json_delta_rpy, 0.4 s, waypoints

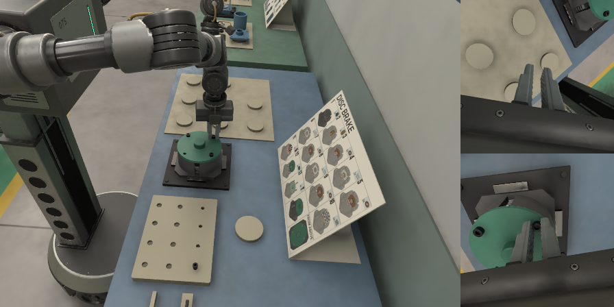R 504 -22 95, 0 0 -100, 99 17 0, 12. L 451 227 187, 2 -44 -90, -69 -66 31, 12. Base. Camera 583 -790 769, -2 72 -70, 99 9 6

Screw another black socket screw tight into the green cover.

{"right": {"position": {"x": 0.1, "y": 0.6, "z": 0.2}, "rotation": {"roll": 0.1, "pitch": 0.2, "yaw": -56.9}, "grip": 0.00}, "left": {"position": {"x": -0.8, "y": 0.5, "z": -0.5}, "rotation": {"roll": -0.1, "pitch": -0.2, "yaw": -0.3}}, "base": {"forward": -0.1, "left": 0.0, "turn_left": 0.0}}
